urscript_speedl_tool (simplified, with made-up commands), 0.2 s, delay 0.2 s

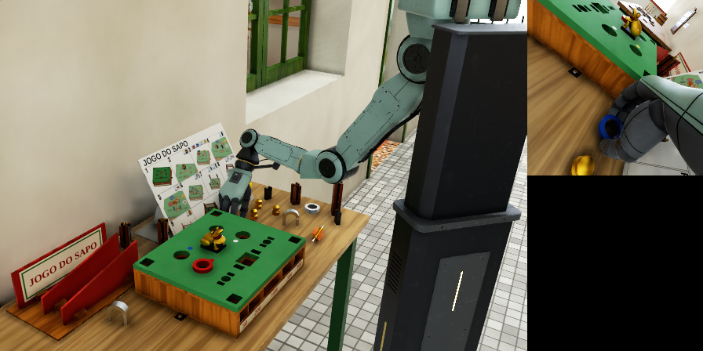R -56 833 1450, 0 100 0, -49 0 -87, 43, tips 20 23 148, 31 85 150, 8 86 150, -13 49 71. Base. Camera 857, 2 42 91, 100 -4 0

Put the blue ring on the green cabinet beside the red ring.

speedl(in_tool([-0.001, 0.001, -0.159, 0.00, 0.00, 0.25]), a=5)
rq_move(192)
set_thumb([0.000, 0.000, 0.000])
set_index([0.000, 0.000, 0.000])
set_middle([0.000, 0.000, 0.000])
set_ring([0.000, 0.005, -0.007])
set_base([0.000, 0.000, 0.00])
